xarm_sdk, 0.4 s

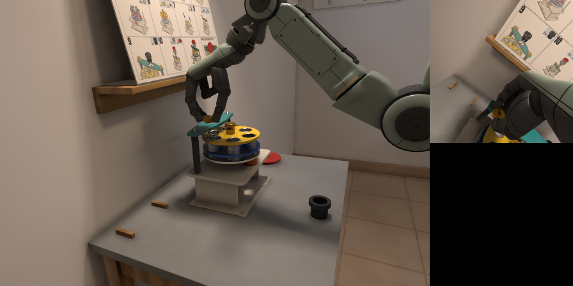R 625 -198 247, 5 -1 -100, 97 -25 5, 18, tips 19 36 148, 31 74 150, 8 73 150, -13 51 68. Camera 500 439 397, 17 -93 -32, -99 -15 -6
arm.set_servo_cartesian([624.7, -198.0, 247.3, 177.3, -0.2, 75.5])
arm.set_gripper_position(136)
arm.move_thumb(19.5, 36.1, 148.5)
arm.move_index(31.0, 73.9, 149.6)
arm.move_middle(8.1, 73.2, 149.5)
arm.move_ring(-13.4, 51.5, 67.7)

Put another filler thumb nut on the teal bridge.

arm.set_servo_cartesian([659.4, -200.7, 238.4, 177.0, 0.2, 75.0])
arm.set_gripper_position(27)
arm.move_thumb(21.5, 54.4, 143.2)
arm.move_index(29.5, 65.3, 147.0)
arm.move_middle(7.3, 64.6, 145.9)
arm.move_ring(-13.4, 50.7, 68.2)
